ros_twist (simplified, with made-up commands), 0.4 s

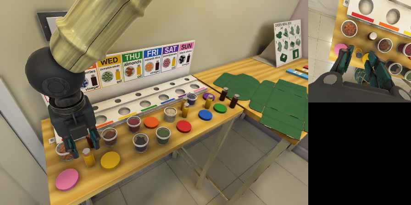R 701 220 964, 12 -3 -99, -26 -97 0, 42. Base. Camera 389 300 1328, 51 -60 -62, -73 -68 5

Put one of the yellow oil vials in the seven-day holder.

twist: {linear: {x: -0.002, y: 0.000, z: -0.011}, angular: {x: 0.00, y: 0.00, z: 0.00}}
gripper: {position: 0.042}
cmd_vel: {linear: {x: 0.000, y: 0.000}, angular: {z: 0.000}}
